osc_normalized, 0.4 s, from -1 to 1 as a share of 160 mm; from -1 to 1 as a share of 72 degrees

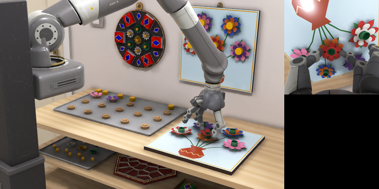R 615 -272 856, 0 3 -100, 26 97 3, 50, tips 0 -38 175, 30 114 165, 0 35 178, -30 114 165. Base. Camera -680 -1134 1527, 69 65 -32, 69 -72 1

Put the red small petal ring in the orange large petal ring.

[0.001, -0.001, -0.018, 0.000, 0.000, 0.000, 0.54, 0.000, 0.000, 0.000, 0.000, 0.000, 0.000, 0.000, 0.000, 0.000, 0.000, 0.000, 0.000, 0.000, 0.000, 0.000]
